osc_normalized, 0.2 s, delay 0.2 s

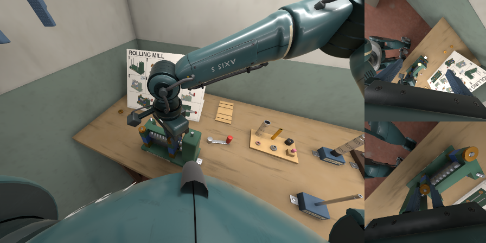R 330 55 139, 1 0 -100, 74 67 1, 25. L 357 300 429, 0 0 -100, 98 18 0, 110. Base. Head 4 48. Camera 108 5 474, 67 5 -74, 7 -100 0

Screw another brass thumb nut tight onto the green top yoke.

[-0.001, 0.003, -0.001, 0.001, 0.006, -0.681, 0.76, 0.000, 0.000, 0.000, 0.000, 0.000, 0.000, -1.00, 0.000, 0.000, 0.000, 0.000, 0.000]
